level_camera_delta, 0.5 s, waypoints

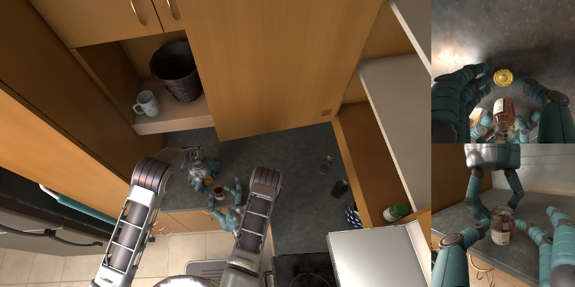R -204 1423 461, -44 18 88, 90 0 44, 61, tips 0 -46 231, 37 124 233, 0 43 234, -37 124 232. L -281 1447 559, 0 100 -1, 80 1 60, 74, tips 0 53 232, 37 -50 235, 0 -50 235, -37 -50 235. Camera 2390, -14 87 48, 99 16 0

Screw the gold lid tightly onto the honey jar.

R501502499500500500485t500529491m500458485r500500500 L500508500501500500491t500495500i500505500m500505500r500505500
